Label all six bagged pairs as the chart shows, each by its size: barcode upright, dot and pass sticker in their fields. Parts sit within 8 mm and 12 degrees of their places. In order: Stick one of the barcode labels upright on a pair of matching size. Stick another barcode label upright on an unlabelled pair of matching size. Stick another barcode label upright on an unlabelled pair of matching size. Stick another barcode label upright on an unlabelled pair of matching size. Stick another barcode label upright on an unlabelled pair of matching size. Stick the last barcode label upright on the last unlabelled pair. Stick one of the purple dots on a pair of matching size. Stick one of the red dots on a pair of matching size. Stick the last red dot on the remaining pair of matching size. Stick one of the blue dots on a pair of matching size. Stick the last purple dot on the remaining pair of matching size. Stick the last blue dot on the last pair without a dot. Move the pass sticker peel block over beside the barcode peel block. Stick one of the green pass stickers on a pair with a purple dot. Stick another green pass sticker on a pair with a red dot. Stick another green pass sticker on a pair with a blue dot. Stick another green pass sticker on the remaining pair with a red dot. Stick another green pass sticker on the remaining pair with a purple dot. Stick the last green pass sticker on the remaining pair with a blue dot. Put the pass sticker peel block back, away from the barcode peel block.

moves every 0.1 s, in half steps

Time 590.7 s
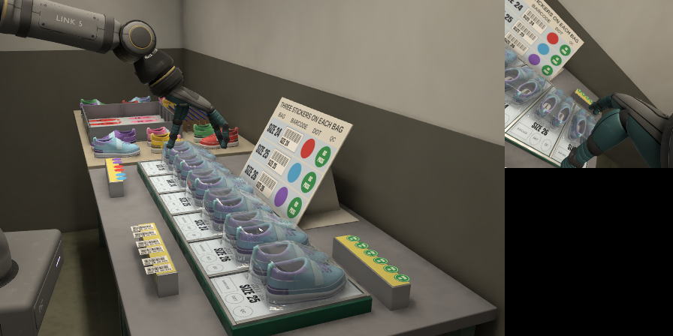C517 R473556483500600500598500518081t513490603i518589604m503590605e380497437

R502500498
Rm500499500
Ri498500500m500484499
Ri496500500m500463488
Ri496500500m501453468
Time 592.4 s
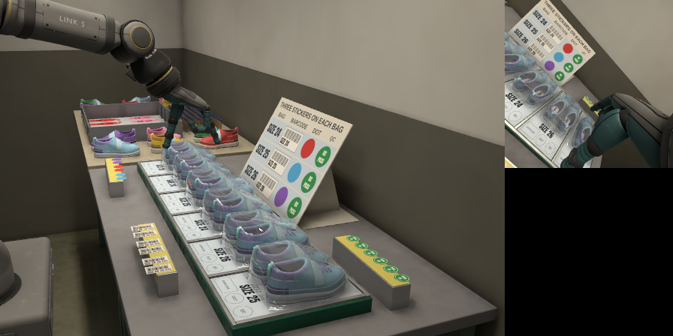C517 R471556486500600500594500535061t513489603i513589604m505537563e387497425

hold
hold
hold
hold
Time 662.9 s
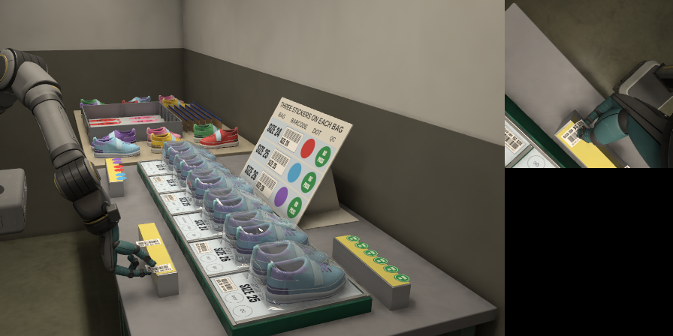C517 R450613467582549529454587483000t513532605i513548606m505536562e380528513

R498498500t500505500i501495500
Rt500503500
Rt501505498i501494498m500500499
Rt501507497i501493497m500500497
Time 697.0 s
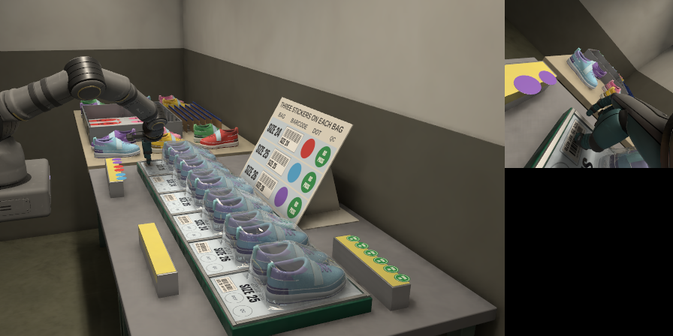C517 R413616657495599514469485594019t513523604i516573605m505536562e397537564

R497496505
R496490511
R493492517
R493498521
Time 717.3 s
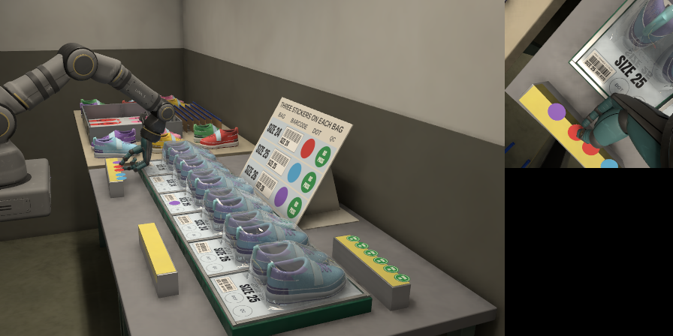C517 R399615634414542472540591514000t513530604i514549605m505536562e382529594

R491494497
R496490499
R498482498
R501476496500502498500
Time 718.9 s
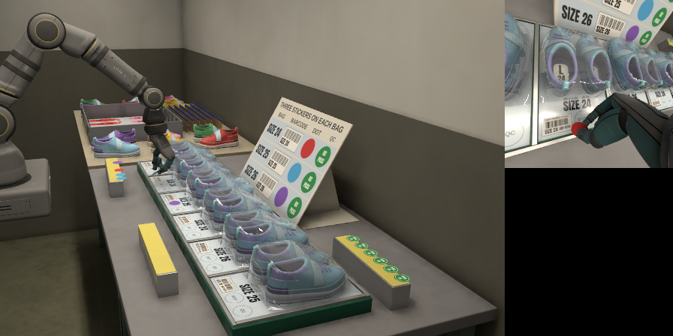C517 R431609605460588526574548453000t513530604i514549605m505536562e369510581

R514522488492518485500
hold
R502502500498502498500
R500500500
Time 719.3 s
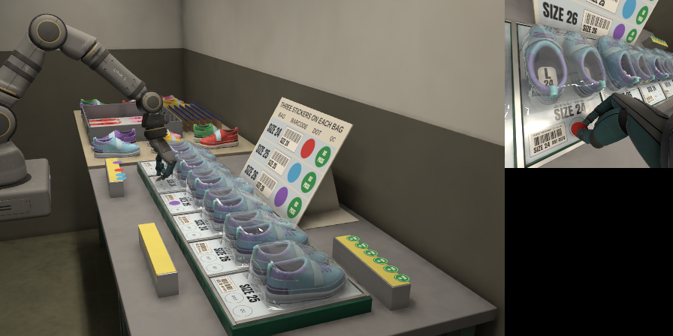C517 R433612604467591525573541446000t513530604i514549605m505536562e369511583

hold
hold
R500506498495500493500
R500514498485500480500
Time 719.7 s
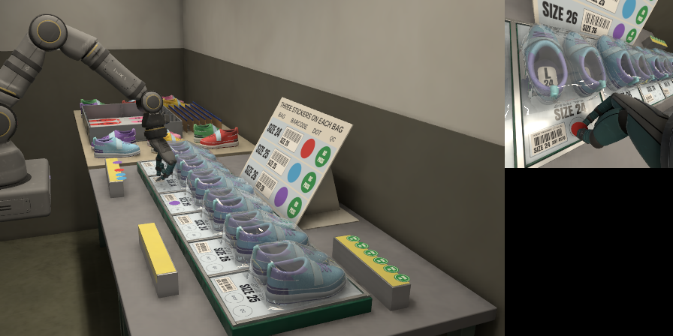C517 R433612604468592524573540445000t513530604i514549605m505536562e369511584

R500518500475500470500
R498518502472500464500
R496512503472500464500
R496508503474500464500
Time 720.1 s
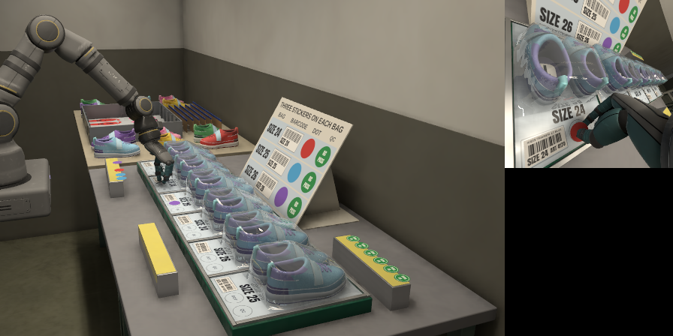C517 R434616603487599509579516440000t513530604i514549605m505536562e363512593

R497506505476500465500
R497504505479500469500
R498504502484500478500t500500501
hold
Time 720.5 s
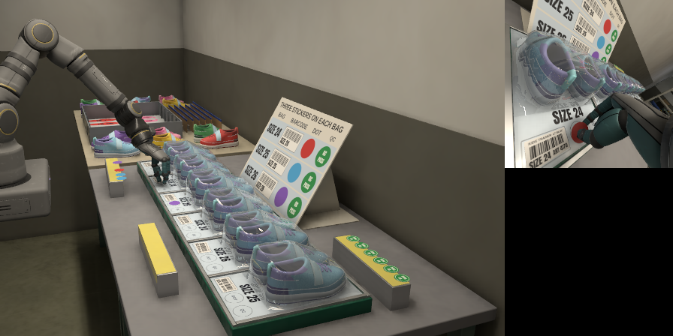C517 R433616604505600497580494440001t512530604i513551606m505537562e355516603

hold
Ri500497499
Rt501499500i500496499
hold
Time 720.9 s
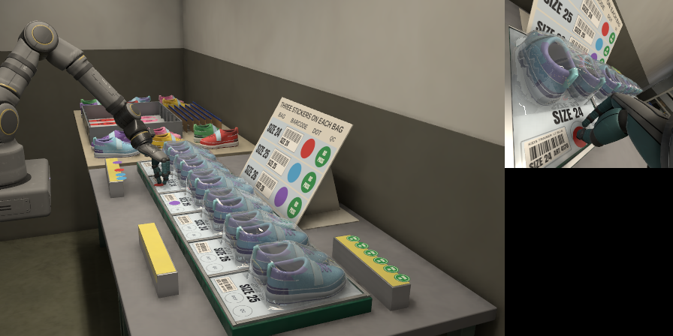C517 R434616604507600495579492440000t512530605i513549605m505536562e354517605

Ri500499500
Ri500501500
R500502500
hold
R502502500t501500500
R506502501
R508502501
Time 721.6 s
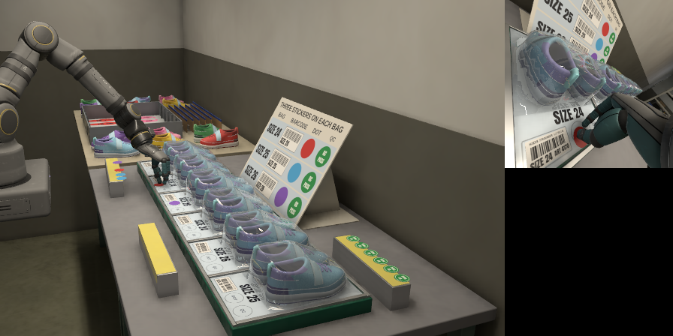C517 R434617604507600495579492440000t512530604i513549605m505537562e354517605

R508502501
hold
hold
hold
R497500494495500495500
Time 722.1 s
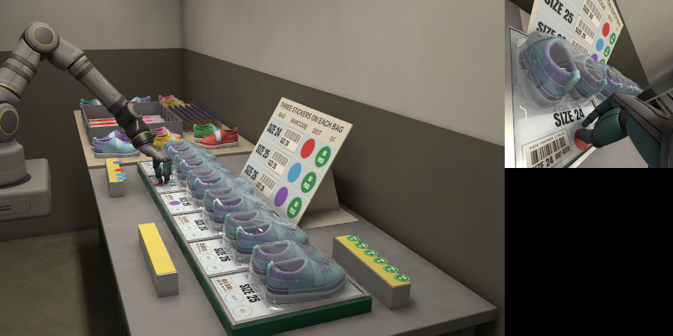C517 R435617604507600495580492440000t512530604i513549605m505537562e354518605

R492498489492500491500
R492502489t501499500
R496506490
hold
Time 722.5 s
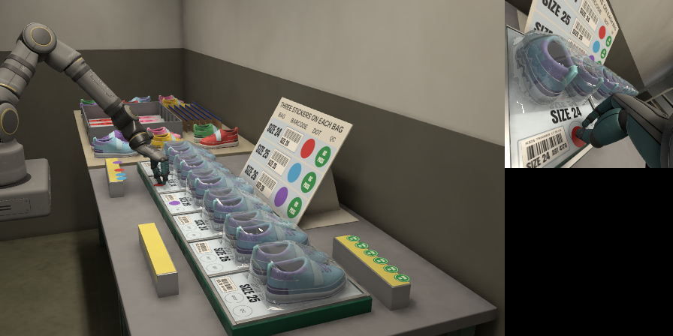C517 R433617603511599492579487440000t515530604i513549605m505537562e352519607

R501504496t499499501
R503492495503500504500t498499501
R503480495505500507500t497499501
R504480497505500507500
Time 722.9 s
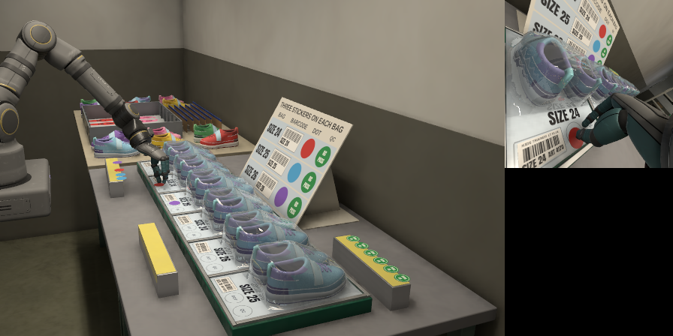C517 R434615602508599494579490440001t513529605i513549605m505537562e352517605

hold
Rt500501499
R502498498
hold
R500496498502498502500t501498500i500502500
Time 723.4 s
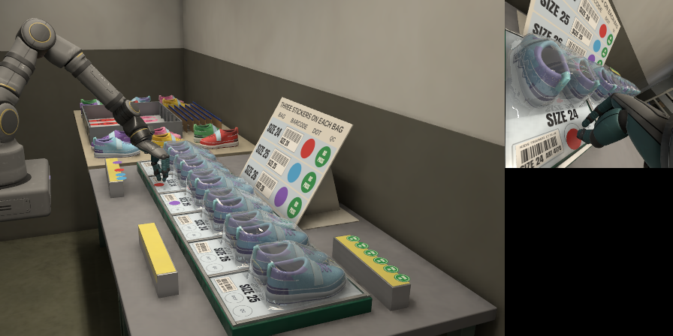C517 R434614602507600495580491440000t512530604i513549605m505537562e353515603

R498486502508490513500t500498500
R493474505516478526500
R484464515523466539500t500499500
R472460527526458548500
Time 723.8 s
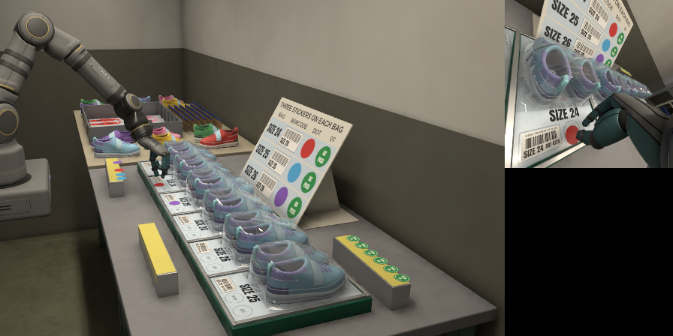C517 R432611604494600503586506449003t513528604i513550605m505537562e356509594

R460462541525452557500
R448466553524448563500
R439476563521444569500
R436484567518442572500
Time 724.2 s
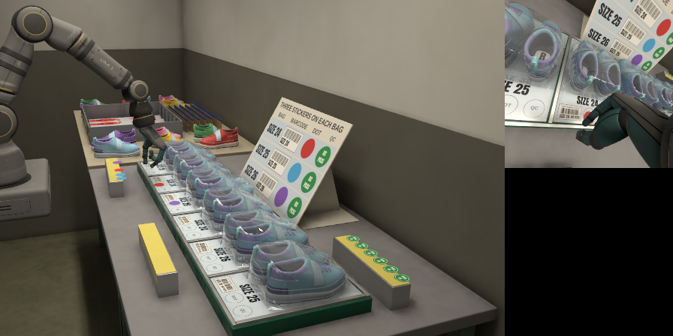C517 R422605612458590508588543479003t513528604i513550605m505537562e361506581

R436496567510442575500
R438506565504444574500
R444516556499450569500
R452522544495456559500
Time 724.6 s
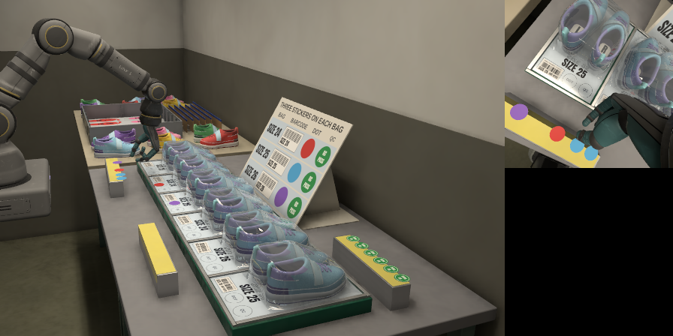C517 R410604623423564490563577507003t513528604i513550605m505537562e373514586

R466526528494464548500
R476526516494472535500
R489518506495484521500
hold
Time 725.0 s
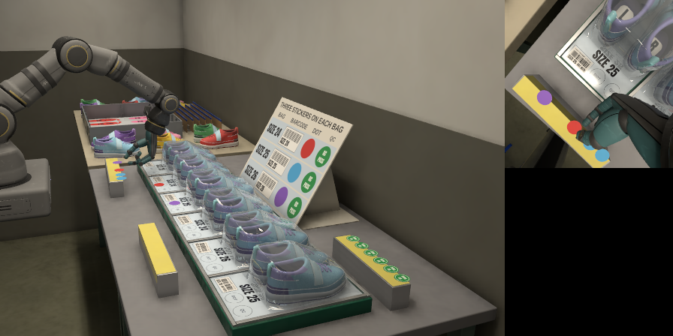C517 R405608627414543473541590513003t513528604i513550605m505537562e381525591

hold
R500500498
hold
R500502498
R500514498
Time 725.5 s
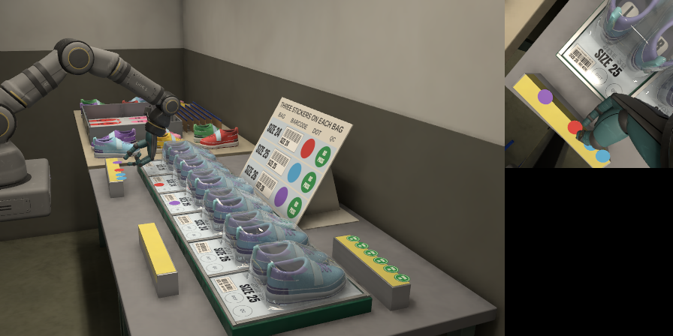C517 R405608627414542472540591513003t513528604i513550605m505537562e381526592

R497526496500498500500
R491534495
R487532494
R485522492
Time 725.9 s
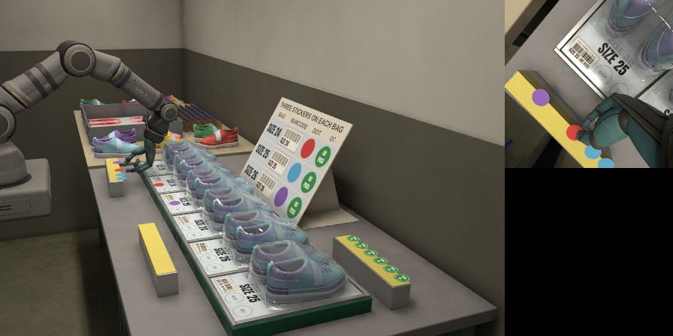C517 R403614626414542471540591513003t513528604i513550605m505537562e382527592

R485512492
R485504494
R485500494
R491492495
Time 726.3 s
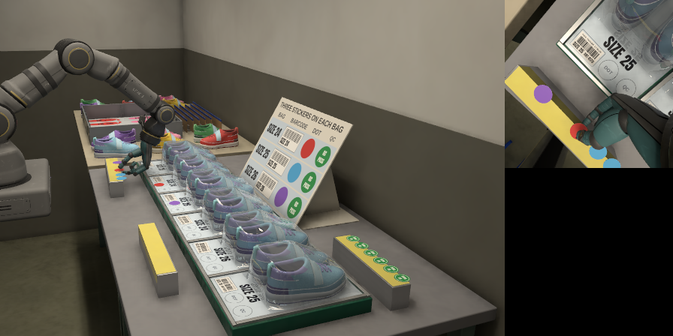C517 R400615625414542471540591514003t513528604i513550605m505537562e381526592

R495486497
R500480498
R502474498
R510468484501494496500
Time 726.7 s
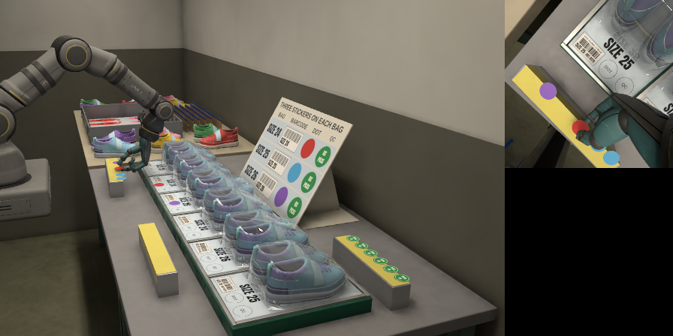C517 R400611625414543471540591514003t513528604i513551605m505537562e380524591

R521466468503488491500
R537468443506482487500
R550474423508478485500
R563478403509474480500
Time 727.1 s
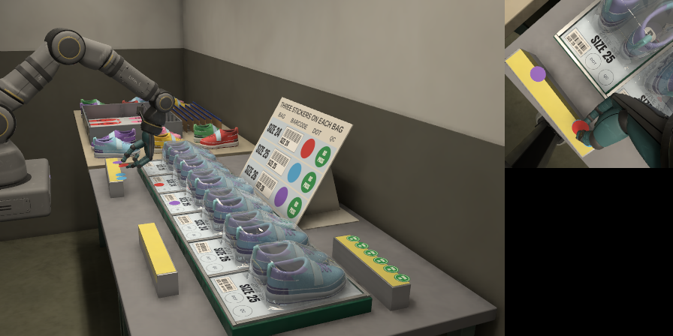C517 R407606614422551464546586522003t513528604i513551605m505537562e378519587

R571482387509472480500
R575486378511472480500
R577490374513470480500
R579492374513470480500
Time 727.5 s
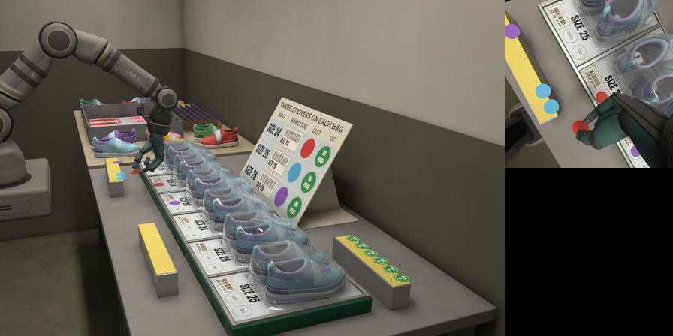C517 R421605593436563456551578536003t513528604i513551605m505537562e377514578

R579494374513470480500
R579496374515470481500
R577500374517470481500
R577502374517470481500
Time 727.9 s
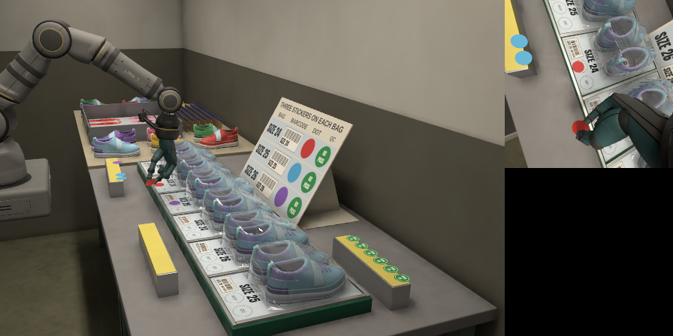C517 R435605570452574452551568553003t513528604i513551605m505537562e379513569

R578504372517470483500
R578506372517470483500
R577510374520470485500
R573512379520470485500
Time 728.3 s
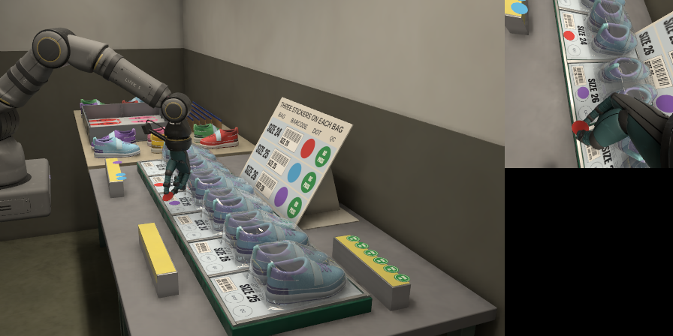C517 R450606548468583454546556569003t513528604i513551605m505537562e384518557

R569514386520472487500
R559516401518474487500
R547518417516478489500
R535522440513482492500
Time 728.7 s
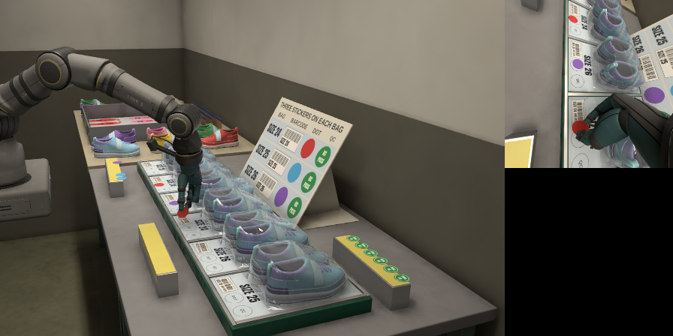C517 R460609531480590460538544581003t513528604i513551605m505537562e390528545

R524522460509486494500
R513516480506490497500
hold
hold
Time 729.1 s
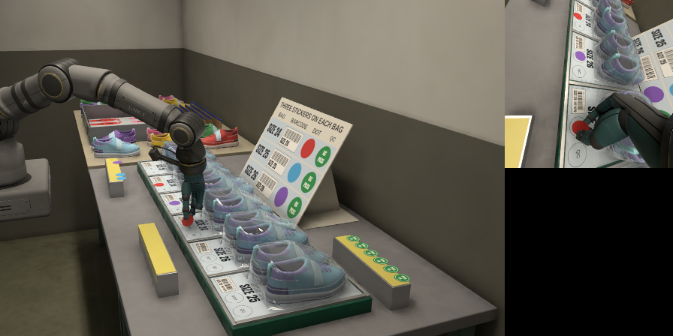C517 R462612527484591462534541585003t513528604i513551605m505537562e392535540

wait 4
R500500502
hold
hold
hold
R500508498515500493500
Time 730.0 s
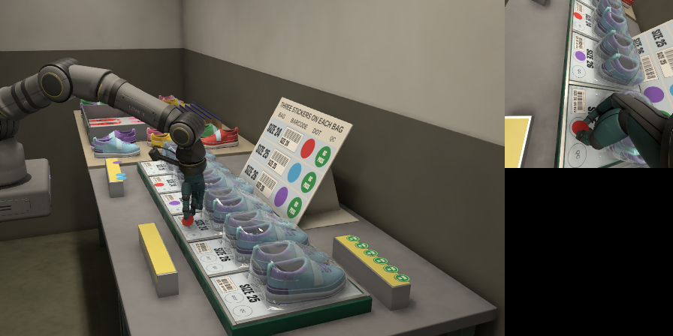C517 R462612528484591463534541585003t513528604i513551605m505537562e392534541

R499516496528500485500
R499520494540502481500
R499516496542502481500
R497510496542500483500
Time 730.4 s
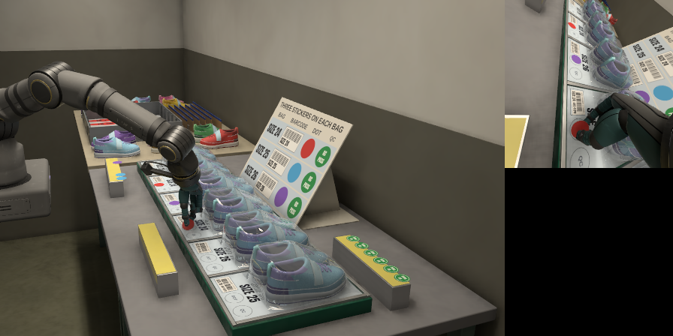C517 R463616528494599484538517591003t513528604i513551605m505537562e389536533

R497506496540500483500
R499502496528500487500
Ri499500500
hold
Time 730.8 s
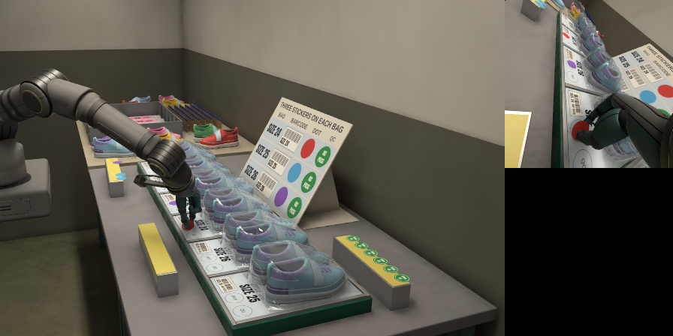C517 R463616528501600500538500592003t513528604i513551605m505537562e387540526

hold
hold
R500502500506500499500
R500504500512500496500
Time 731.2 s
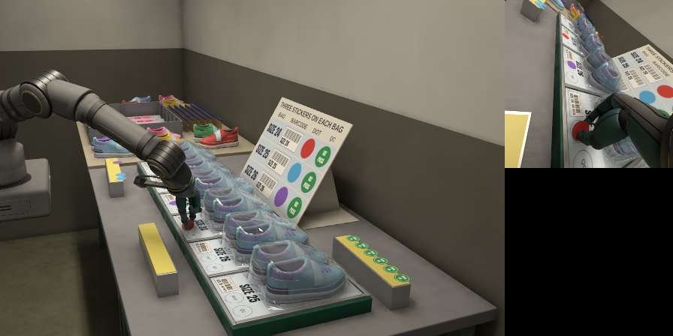C517 R463616528501600502538498593003t513528604i513551605m505537562e387540526

R500504500515500493500
R500506500515500493500
Ri500499500
hold
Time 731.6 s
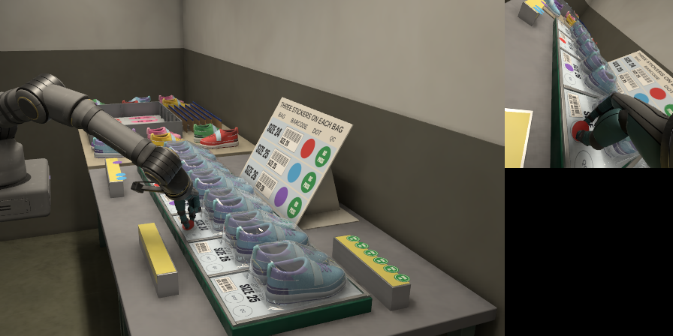C517 R463616528504600509538490592004t513528604i513552606m505537562e386542524

hold
Ri499507500
Ri499508500
Ri499508499
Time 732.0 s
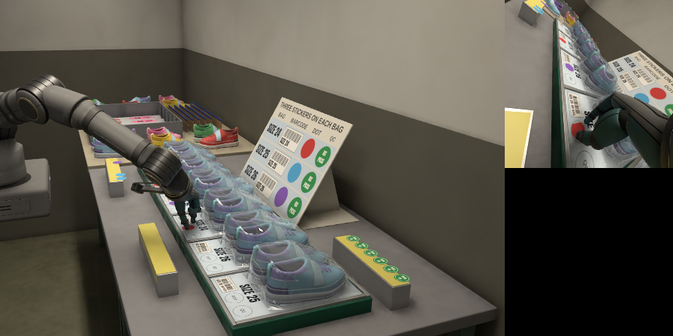C517 R463617528504599509538490592007t513528604i512558606m505537562e386543524

Ri499509499
Ri500505500
Ri500501501
hold
hold
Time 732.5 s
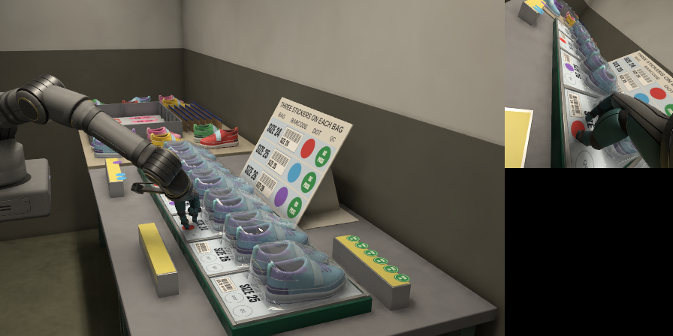C517 R463617528504599509538490592009t513528604i512562606m505536562e386543523

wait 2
R502500510504500499500
R501498516508500497500
R501500518
R502506512
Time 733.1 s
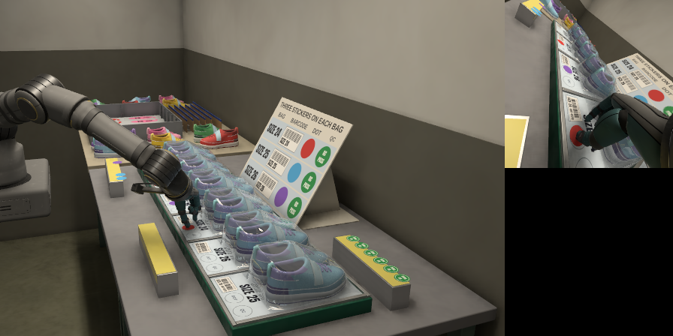C517 R463616530506599512538486592009t512527604i512562606m505536562e386542523

hold
R501504504
R501492504496500503500
R503482504491500506500
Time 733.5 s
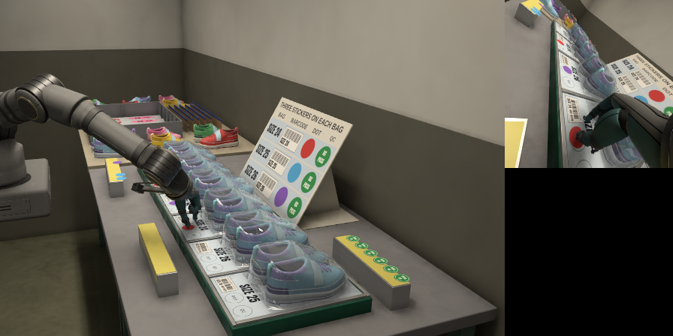C517 R463616530505599511538488592009t512528604i512562606m505536562e386542523

R503480504
Ri502500500
R500494500498500500500i504500500
Ri504501500
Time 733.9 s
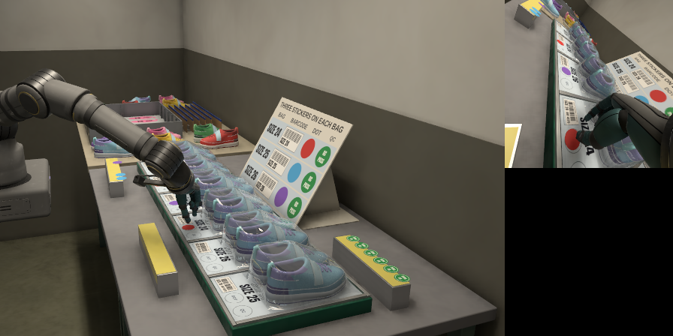C517 R463614531504600508538491592009t512528604i515562606m505536562e386540525

Ri503501500
R498498502i497497499
R492486515492506503500i496491499
R483474535483514507500i497489499
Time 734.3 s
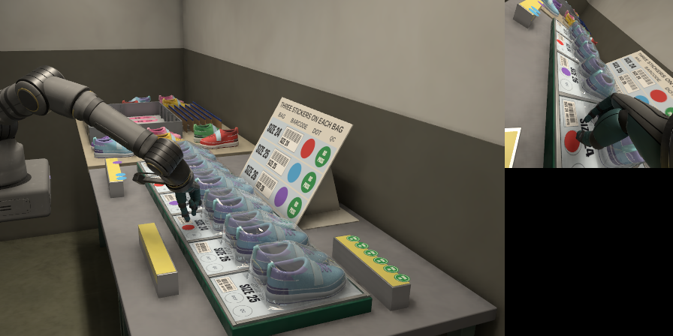C517 R462613532503600506540494592007t512528604i513557605m505536562e385538525

R467466560474520512500t501504499i500498499
R454468580468524517500t502515495i502489496m500500498
R442472603465528522500t500499501i500497501m500500501
R432476618463530524500i499500502m500500501
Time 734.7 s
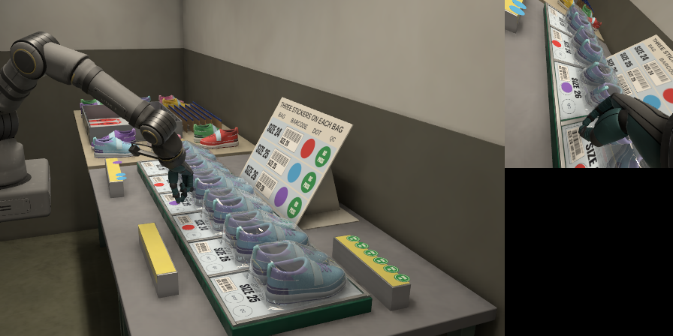C517 R454607546491599486553516584000t513533603i513550605m505536562e380520537

R427480627464532526500t499492502i499501502
R426484628464532528500
R426488628464534530500t500499500
R427490627465534532500
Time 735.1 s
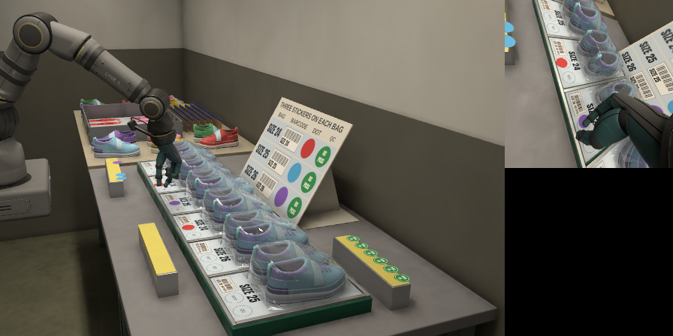C517 R440605568471590469562543565003t513528604i513550606m505536563e374509556

R427494627467534534500
R427498625469534535500
R425502626472534537500
R425504622474534539500
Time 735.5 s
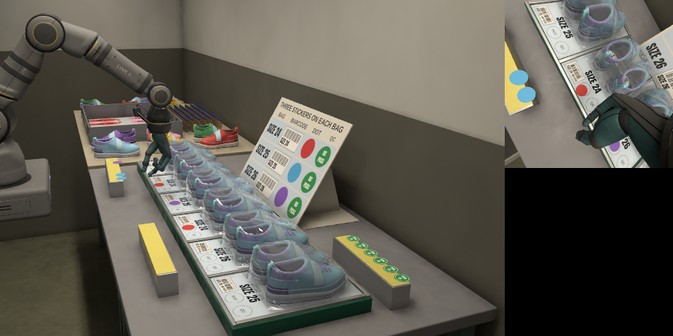C517 R426604590446575462562566542003t513528605i513550606m505536563e374510570

R428508617476532540500
R432512606478532542500
R442516591482530539500
R449518573485526533500
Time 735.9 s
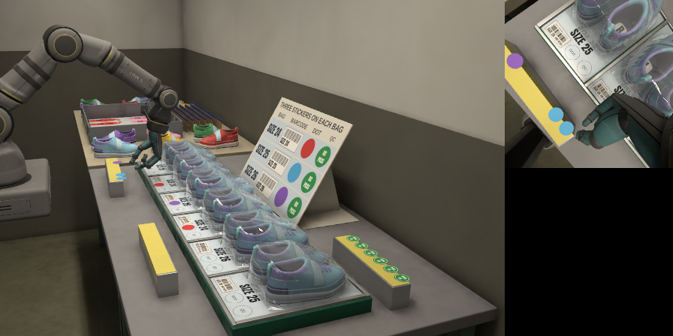C517 R413605609423554466549584521003t513528605i513550606m505536563e379517581

R462522553488522526500
R473524533491516522500
R484518517496510513500
hold
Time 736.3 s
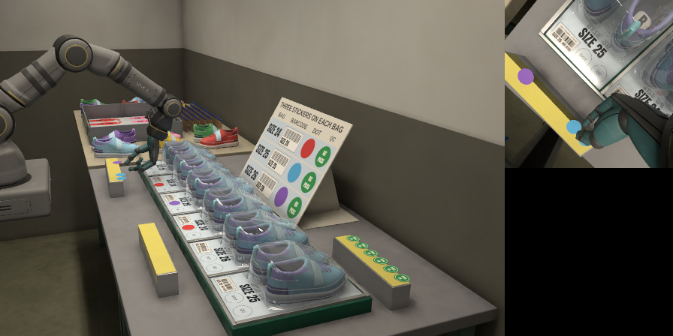C517 R408609615414543471541590513003t513528605i513550606m505536563e383523586

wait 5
R502498498
hold
hold
R502510498500500502500
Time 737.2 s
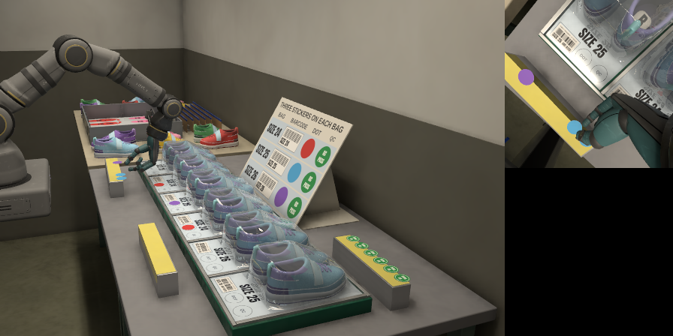C517 R408609615414543471541590513003t513528605i513550606m505536563e383523586

R499520496502502502500
R493530495
R487530494
R485522494
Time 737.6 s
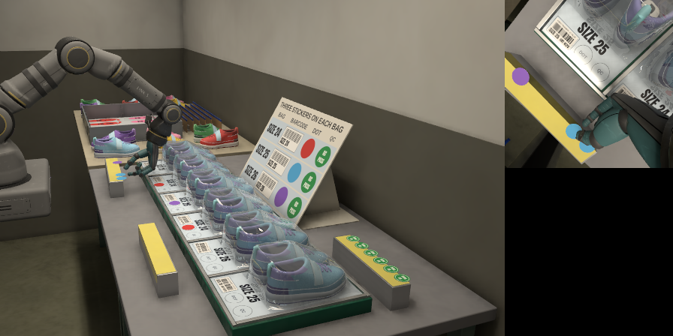C517 R407613614414542472540591513003t513528605i513550606m505536563e384525586

R485512494
R485504494
R487498494
R491492495
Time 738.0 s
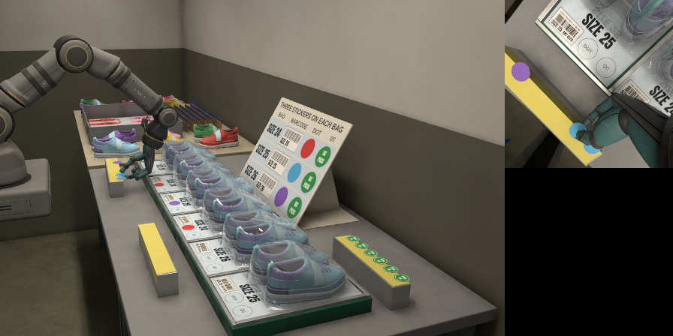C517 R404615613414542472540591513003t513528605i513550606m505536563e383524586

R495486497
R498480498
R500474500
R506462509502508489500
